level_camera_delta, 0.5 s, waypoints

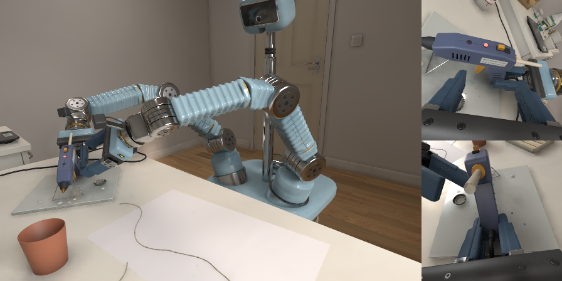R -377 251 650, 26 56 -79, -95 0 -31, 25. L -311 208 604, -87 46 18, -14 -59 80, 78. Camera 1033, -1 28 96, 100 4 0

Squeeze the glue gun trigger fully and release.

R500500499500501500475 L500500500
